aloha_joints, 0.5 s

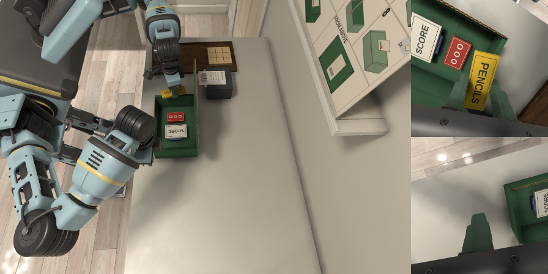R joints 137 67 -82 121 -75 104 -122, 420 -320 169, 0 0 -100, 4 100 0, 0. L joints 136 11 -94 92 -77 88 -86, 487 -8 113, 0 0 -100, -25 97 0, 34. Torso joints 319. Base. Camera 554 -652 898, 5 48 -87, 100 -5 3
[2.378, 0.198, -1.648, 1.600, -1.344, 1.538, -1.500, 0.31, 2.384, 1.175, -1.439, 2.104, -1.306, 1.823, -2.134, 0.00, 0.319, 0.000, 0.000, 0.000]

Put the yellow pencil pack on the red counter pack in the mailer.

[2.285, 0.038, -1.669, 1.452, -1.418, 1.493, -1.712, 0.22, 2.385, 1.176, -1.438, 2.104, -1.305, 1.823, -2.135, 0.00, 0.318, 0.000, 0.000, 0.000]
